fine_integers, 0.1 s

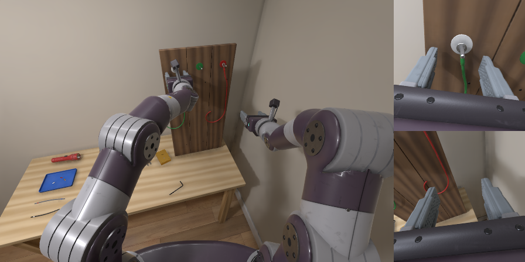R 575 -238 467, 94 6 -33, 4 -100 -6, 66. L 705 79 581, 97 24 -10, 24 -97 -1, 65. Base. Camera 25 -2 909, 72 -1 -70, -1 -100 0
57470,-23768,46651,-25086,8,-17736,6610,70486,7901,58100,-21958,-2526,-19880,6533,0,0,0

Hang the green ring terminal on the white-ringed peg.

57464,-23768,46655,-25085,9,-17736,6610,70484,7897,58087,-21946,-2539,-19904,6533,1,-13,-1
